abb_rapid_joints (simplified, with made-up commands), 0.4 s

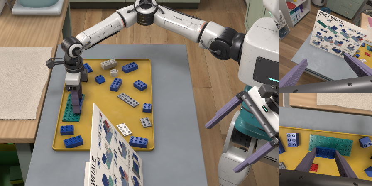R joints -6 102 -15 66 -71 77 35, 327 -697 40, 0 0 -100, -89 -46 0, 62. L joints 108 21 -75 86 96 -73 43, 541 -53 323, 38 -53 -76, -51 -81 30, 128. Torso joints 342. Base. Camera 1401 172 1185, -68 -38 -62, -49 87 1
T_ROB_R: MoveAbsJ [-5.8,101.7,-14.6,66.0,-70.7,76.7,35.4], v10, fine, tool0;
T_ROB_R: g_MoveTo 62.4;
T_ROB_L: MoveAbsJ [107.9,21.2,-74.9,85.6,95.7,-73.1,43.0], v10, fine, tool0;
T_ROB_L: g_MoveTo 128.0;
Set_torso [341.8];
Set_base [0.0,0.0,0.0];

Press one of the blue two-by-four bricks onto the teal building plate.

T_ROB_R: MoveAbsJ [-6.1,101.3,-14.7,66.2,-70.9,76.1,35.6], v20, fine, tool0;
T_ROB_R: g_MoveTo 52.4;
